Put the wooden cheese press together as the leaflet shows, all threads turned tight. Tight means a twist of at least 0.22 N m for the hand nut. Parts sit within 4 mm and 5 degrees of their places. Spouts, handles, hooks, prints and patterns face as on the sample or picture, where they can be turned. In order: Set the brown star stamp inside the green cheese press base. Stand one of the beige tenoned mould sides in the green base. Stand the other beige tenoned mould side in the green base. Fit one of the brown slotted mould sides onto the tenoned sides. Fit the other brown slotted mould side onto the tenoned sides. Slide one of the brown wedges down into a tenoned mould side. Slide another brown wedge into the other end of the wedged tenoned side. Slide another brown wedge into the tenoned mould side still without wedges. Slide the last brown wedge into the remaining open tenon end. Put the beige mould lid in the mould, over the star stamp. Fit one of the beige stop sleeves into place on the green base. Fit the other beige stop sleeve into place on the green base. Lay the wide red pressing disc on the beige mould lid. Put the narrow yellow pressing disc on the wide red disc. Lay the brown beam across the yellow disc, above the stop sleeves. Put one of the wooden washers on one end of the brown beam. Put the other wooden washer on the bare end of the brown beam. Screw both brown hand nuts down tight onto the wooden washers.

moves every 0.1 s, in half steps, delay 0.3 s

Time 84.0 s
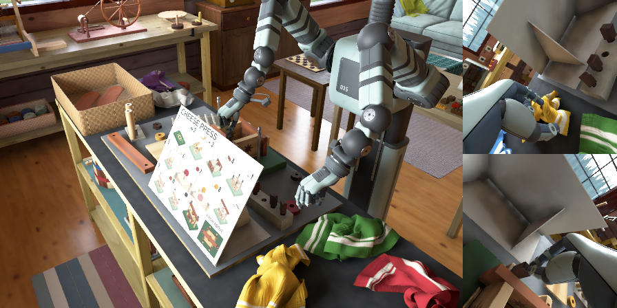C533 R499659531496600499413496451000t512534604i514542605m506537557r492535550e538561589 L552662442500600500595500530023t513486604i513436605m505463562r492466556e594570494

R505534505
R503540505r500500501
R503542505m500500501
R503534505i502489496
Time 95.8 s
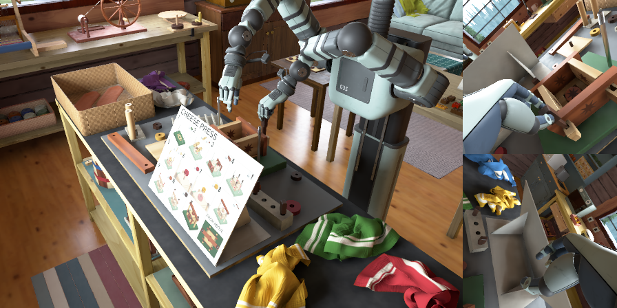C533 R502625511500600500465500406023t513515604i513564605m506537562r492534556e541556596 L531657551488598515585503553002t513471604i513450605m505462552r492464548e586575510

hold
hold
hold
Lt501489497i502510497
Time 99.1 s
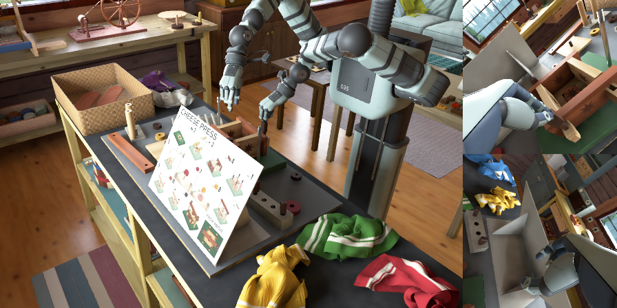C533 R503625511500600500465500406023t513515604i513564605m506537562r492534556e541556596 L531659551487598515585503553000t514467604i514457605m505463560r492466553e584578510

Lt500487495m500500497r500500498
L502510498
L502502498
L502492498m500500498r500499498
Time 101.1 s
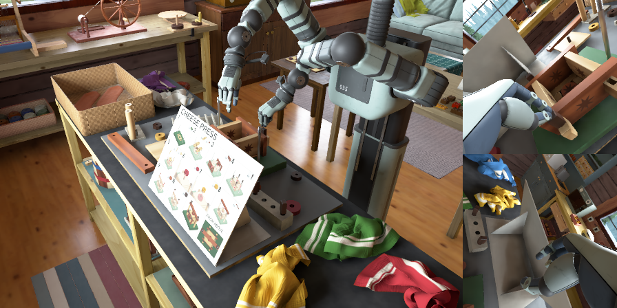C533 R502625511501600500465500406023t513515604i513564605m506537562r492534556e541556596 L531661551488598515585502553000t512465604i518459605m506462554r492464547e583581509

Li496503498r500500499
Lt503497499i497502499m500500499
Lt504502501i499499500m499500500r500501500
L504500499i501499501m500501502r500501502
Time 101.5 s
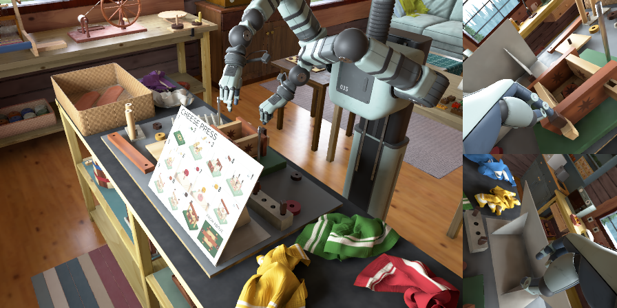C533 R502625511500600500465500406023t513515604i513564605m506537562r492534556e541556596 L531660551488598515585503553000t510458602i519464603m506462553r492464547e584579510

Lm500501503r500501503
Lm500501503
Lt504503501i500497501m500500503r500500502
Lt504504502i500495502m500500504r500501503
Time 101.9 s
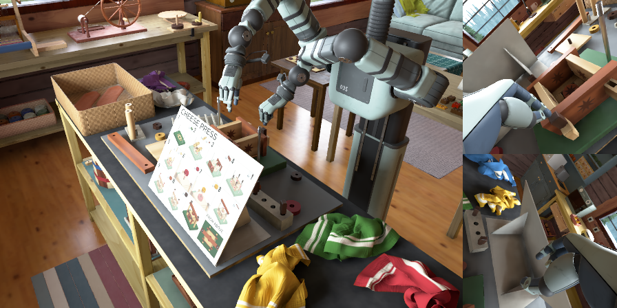C533 R502625511500600500465500406023t513515604i513564605m506537562r492534556e541556596 L531660551488598515585503553000t507459602i515463603m505462553r492464547e584579510

Lt504503501i500496501m500500504r500501504
R504500499 L504498499t504499500i501500500r500501503
R510514490500496500500 L517494484500502500500t503504501i500497501
R517536476500488500500 L534490462498506498500t503515502i499485504m500500502r500500502
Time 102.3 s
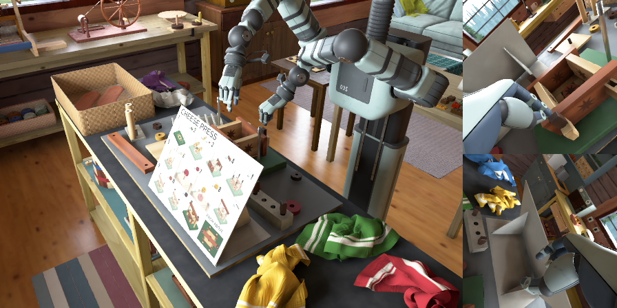C533 R502625511500600500465500406023t513515604i513564605m506537562r492534556e541556596 L531660551488598515585502553000t508460603i516461604m505463558r492465551e584579510

R526558459500478500500 L554486439495512497500t502524501i498475503m500500503r500500502e536462443
R532570450500468502500 L563486423495516495500t502524501i500476503e550456429
R535578447500462502500 L562492412493520495500t501515500i498485499e554472412
R533580448500456500500 L557500407492522493500e557494397
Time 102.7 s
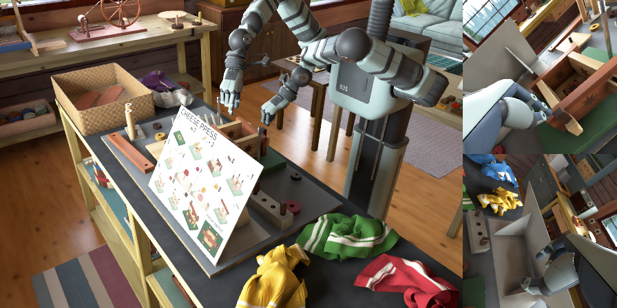C533 R504630508500600500470500405023t513515604i513564605m506537562r492534556e539559592 L535659546489598514586503550000t509467604i516455606m505463561r492466554e588575503

R534582449500454500500 L546508402490524494500t501502500e562510390
R534580449498454500500 L537512398490524494500t501500500i499499499e569524388
R534580449498458500500 L532514397490524494500t501500500e578534390
R532576450500462500500 L530514397491522496500t501500500e586540399
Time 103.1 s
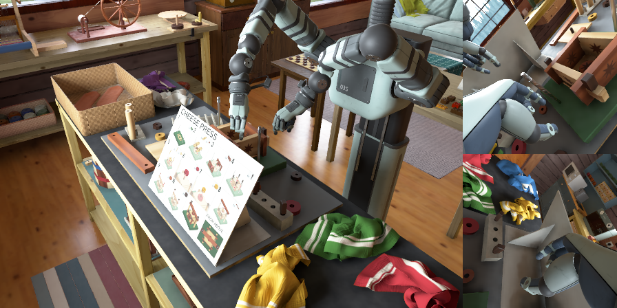C533 R511646497500600500499500400023t513515604i513564605m506537562r492534556e533569581 L547658527494599510593502537023t510486604i514436606m505463563r492466555e600572483

R530566459500472500500 L528512397491520498500t502500501i499500500e595544409
R524550468500482500500 L525512400491518498500e596546423
R515528484500490500500 L522508415493514497500
L516504435496508499500
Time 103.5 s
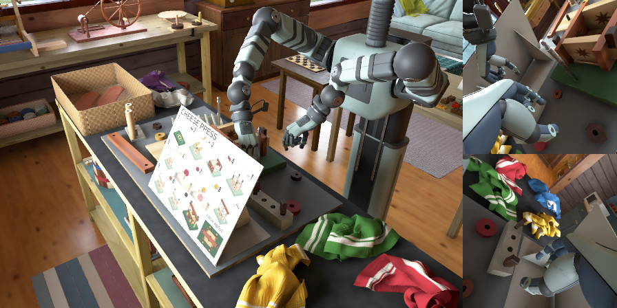C533 R517663486500600500528500404023t513515604i513564605m506537562r492534556e531583568 L552661505498600504598501521024t511486604i513436606m505463563r492466555e617579462

R501500504498500500500 L510500463
R499498504
hold
hold
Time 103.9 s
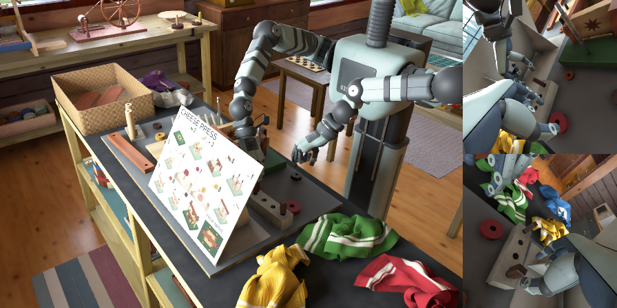C533 R520668483500600501534501406023t513515604i513564605m506537562r492534556e531587565 L556662489500600501599500513024t513486605i513436606m505463563r492466555e630584454

hold
hold
L501498504
R501498506 L499498506
